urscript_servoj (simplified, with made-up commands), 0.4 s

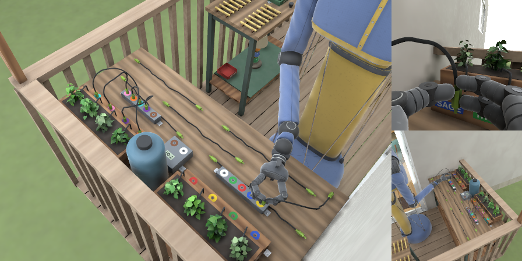R joints 2 3 -36 91 15 -3 94, 802 137 952, 93 36 -2, 36 -93 -2, 4, tips 0 -15 159, 15 8 162, -15 15 160. Torso joints 943. Base. Camera 1377 342 2195, -41 -41 -81, -70 71 0
servoj([0.0393, 0.0521, -0.6326, 1.5935, 0.2612, -0.0605, 1.6456])
rq_move(249)
set_thumb([0.000, -0.015, 0.159])
set_index([0.015, 0.008, 0.162])
set_middle([-0.015, 0.015, 0.160])
set_torso([0.943])
set_base([0.000, 0.000, 0.0000])

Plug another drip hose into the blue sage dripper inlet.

servoj([0.2020, -0.0096, -0.6200, 1.3577, 0.1845, -0.0063, 1.6984])
rq_move(255)
set_thumb([0.000, 0.009, 0.142])
set_index([0.015, -0.015, 0.146])
set_middle([-0.015, -0.004, 0.149])
set_torso([0.942])
set_base([0.000, 0.000, 0.0002])
